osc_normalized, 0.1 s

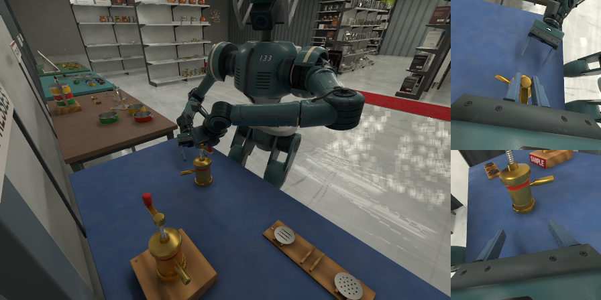R 373 -107 50, 41 78 -47, 89 -46 0, 85. L 430 5 180, -14 -65 -74, -98 22 0, 21. Base. Camera 849 498 545, -64 -57 -52, -66 75 -1

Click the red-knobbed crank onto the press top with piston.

[-0.001, -0.002, 0.002, 0.000, 0.000, 0.000, -0.55, 0.000, 0.000, 0.006, 0.000, 0.000, 0.000, 0.99, 0.000, 0.000, 0.000]
